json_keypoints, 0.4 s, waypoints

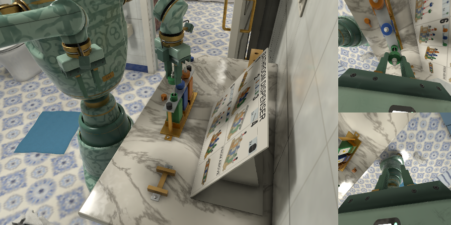R 362 -199 221, 0 0 -100, -19 -98 0, 33. L 499 11 205, 0 1 -100, 98 -19 0, 32. Base. Camera 925 -487 638, -50 55 -66, 76 64 -4
{"right": {"points": [361.7, -198.8, 341.4, 366.7, -173.0, 221.4, 356.6, -224.7, 221.4]}, "left": {"points": [499.1, 10.6, 325.5, 525.0, 6.3, 205.5, 473.5, 16.3, 205.5]}, "base": [0.0, 0.0, 0.000]}

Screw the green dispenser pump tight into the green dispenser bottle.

{"right": {"points": [361.7, -198.7, 341.4, 366.7, -172.8, 221.4, 356.6, -224.5, 221.4]}, "left": {"points": [498.8, 10.8, 287.3, 520.3, 7.1, 167.3, 478.4, 15.2, 167.2]}}
